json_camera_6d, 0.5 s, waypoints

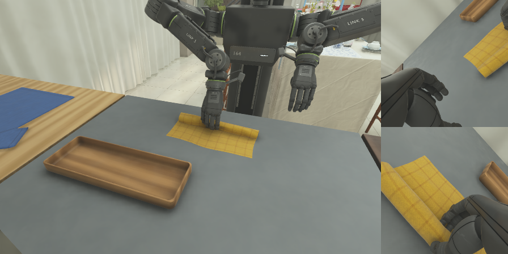R 88 -12 713, 7 70 71, -24 70 -67, 21, tips 13 23 105, 18 57 105, 3 55 105, -11 53 103, -23 52 92. L 318 -73 656, 0 83 55, 36 -51 78, 46, tips 12 -10 104, 18 -69 105, 3 -69 106, -11 -69 102, -23 -70 92. Base. Camera 403, 0 -83 -55
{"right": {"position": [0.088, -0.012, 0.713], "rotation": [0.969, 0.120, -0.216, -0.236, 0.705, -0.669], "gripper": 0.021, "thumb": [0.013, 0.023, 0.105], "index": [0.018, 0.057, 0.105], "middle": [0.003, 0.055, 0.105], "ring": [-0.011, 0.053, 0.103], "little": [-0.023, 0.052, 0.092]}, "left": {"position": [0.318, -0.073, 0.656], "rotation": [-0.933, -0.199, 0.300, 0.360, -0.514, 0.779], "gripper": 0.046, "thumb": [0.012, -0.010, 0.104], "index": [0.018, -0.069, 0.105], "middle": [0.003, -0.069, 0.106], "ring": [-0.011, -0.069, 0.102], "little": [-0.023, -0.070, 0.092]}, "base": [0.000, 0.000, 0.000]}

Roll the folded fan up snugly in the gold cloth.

{"right": {"position": [0.092, -0.017, 0.717], "rotation": [0.961, 0.084, -0.262, -0.171, 0.929, -0.329], "gripper": 0.006, "thumb": [0.014, 0.039, 0.100], "index": [0.018, 0.048, 0.103], "middle": [0.004, 0.051, 0.104], "ring": [-0.011, 0.050, 0.102], "little": [-0.023, 0.052, 0.092]}, "left": {"position": [0.319, -0.073, 0.657], "rotation": [-0.933, -0.196, 0.303, 0.360, -0.516, 0.777], "gripper": 0.046, "thumb": [0.013, -0.010, 0.104], "index": [0.018, -0.069, 0.105], "middle": [0.003, -0.069, 0.106], "ring": [-0.011, -0.069, 0.102], "little": [-0.023, -0.070, 0.092]}, "base": [0.000, 0.000, 0.000]}
